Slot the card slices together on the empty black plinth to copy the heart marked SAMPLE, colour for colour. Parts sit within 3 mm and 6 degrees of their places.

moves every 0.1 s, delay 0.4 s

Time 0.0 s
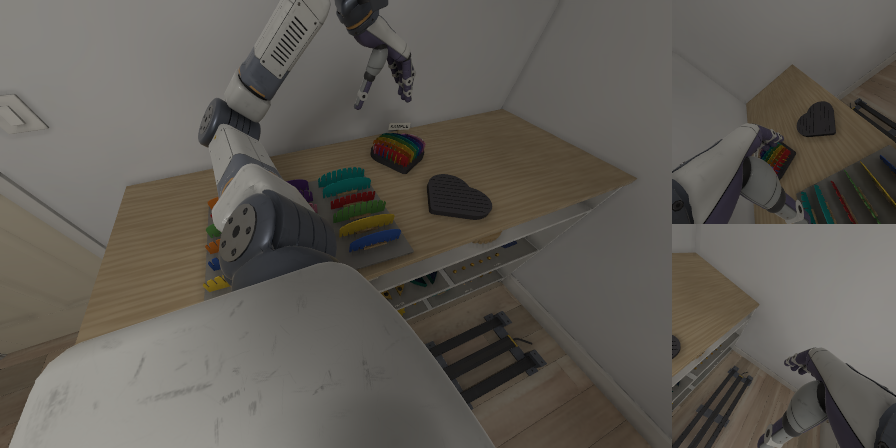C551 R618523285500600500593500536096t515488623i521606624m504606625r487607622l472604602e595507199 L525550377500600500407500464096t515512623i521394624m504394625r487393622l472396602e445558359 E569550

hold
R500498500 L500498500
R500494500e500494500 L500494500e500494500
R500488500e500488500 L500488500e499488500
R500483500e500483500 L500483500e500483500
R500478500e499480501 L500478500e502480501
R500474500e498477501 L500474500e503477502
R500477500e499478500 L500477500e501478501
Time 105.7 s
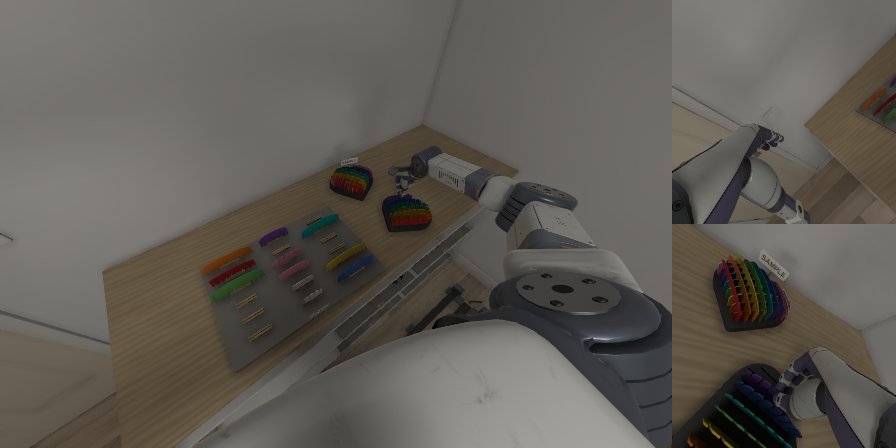C550 R564653414507599489480512597000t516540624i520553623m504552624r490541567l479538563e597580323 L351549241500600500545500411096t515512623i521394624m504394625r487393622l472396602e376558163 E474550

R503504501500500506500
R503504500500500504500
R502503500499500503500
R501502501
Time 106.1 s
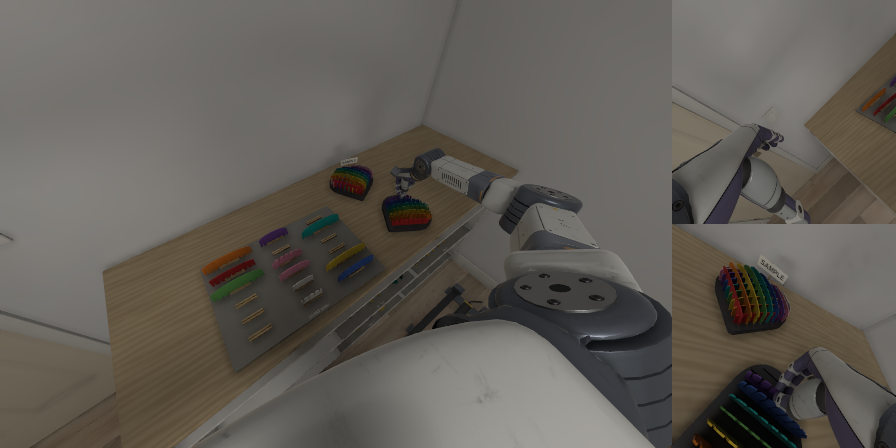C550 R565654414501599489479511597000t516540624i520553623m504551623r490541567l479538563e597581322 L351549241500600500545500411096t515512623i521394624m504394625r487393622l472396602e376558163 E474550

R501502501
R501503500
hold
R500503500
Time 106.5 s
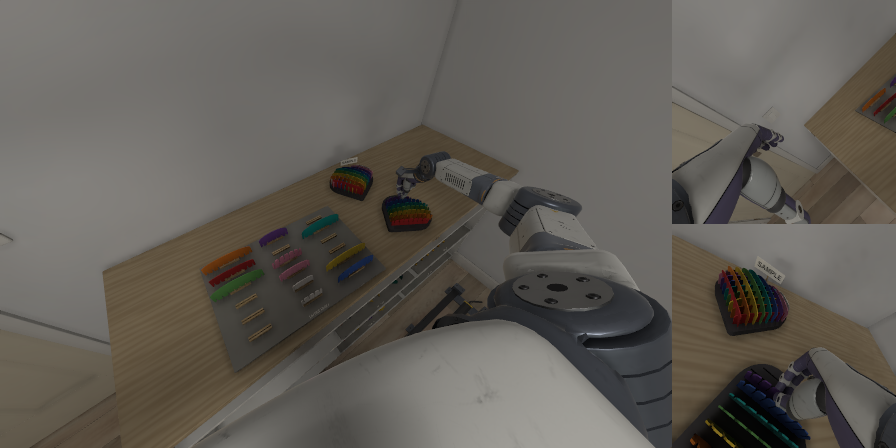C550 R565655415495599488478511597000t516540624i520553623m504551623r490541567l479538563e597582322 L351549241500600500545500411096t515512623i521394624m504394625r487393622l472396602e376558163 E474550

R500500500
hold
hold
hold
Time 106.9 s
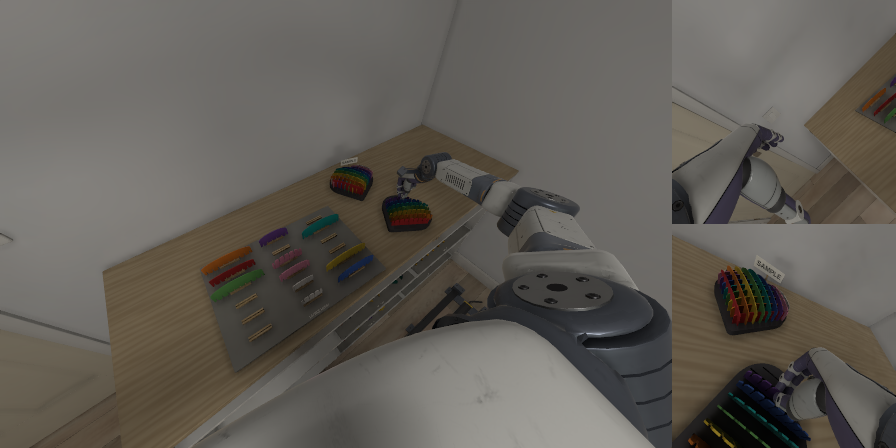C550 R566656415495599488478511597000t516540624i520553623m504551623r490541567l479538563e597582322 L351549241500600500545500411096t515512623i521394624m504394625r487393622l472396602e376558163 E474550

hold
hold
Rt500498500i499504500m500504500
Rt500496500
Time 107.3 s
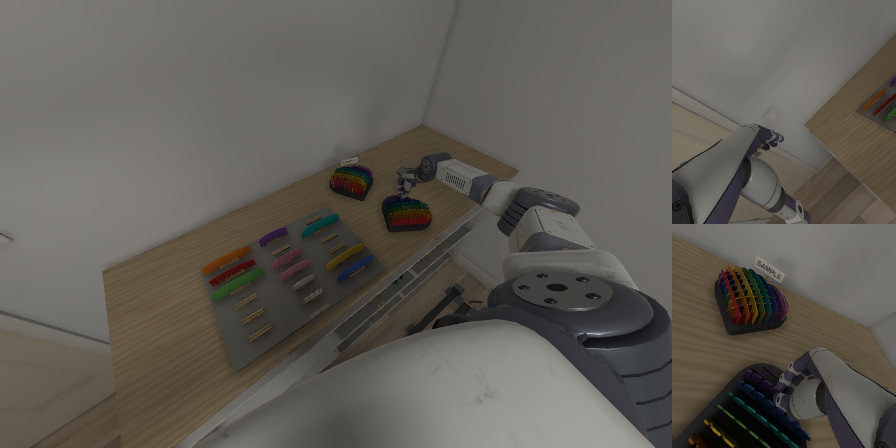C551 R566655415495599488478511597000t516540624i520553623m504551624r490541567l479538563e597582322 L351549241500600500545500411096t515512623i521394624m504394625r487393622l472396602e376558163 E474550

Rm501504500
Rt499497500i499504500m501504500
Rt499500500i500505500m500505500
Ri501507502m499505501
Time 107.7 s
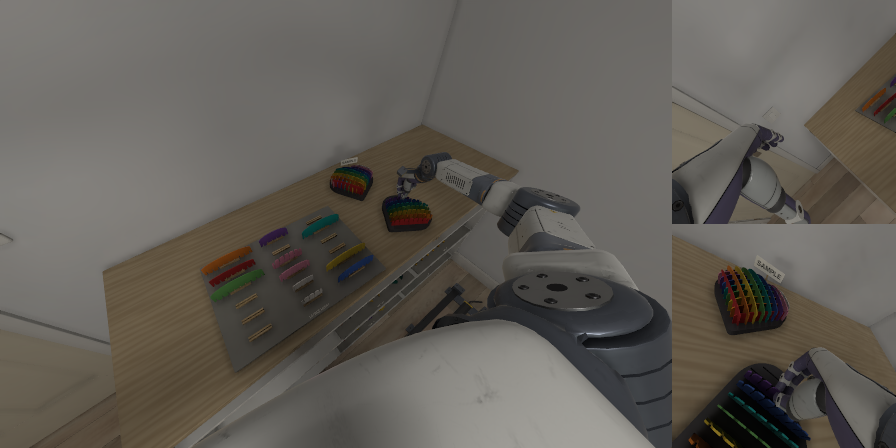C550 R566655415495599488478511597001t516539624i519556623m504554623r490541567l479538563e597582322 L351549241500600500545500411096t515512623i521394624m504394625r487393622l472396602e376558163 E474550

Ri502507502m499506501
Ri502504502m499507502
Ri501502501
hold
